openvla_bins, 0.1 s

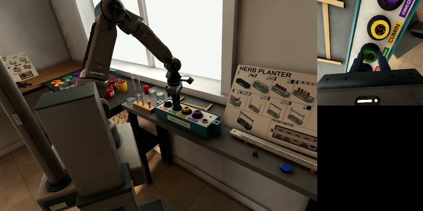R 98 -6 1047, 15 86 50, -37 51 -77, 35. Base. Camera 624, -14 -86 -50

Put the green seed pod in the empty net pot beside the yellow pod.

128 128 128 128 128 128 106 128 128 128
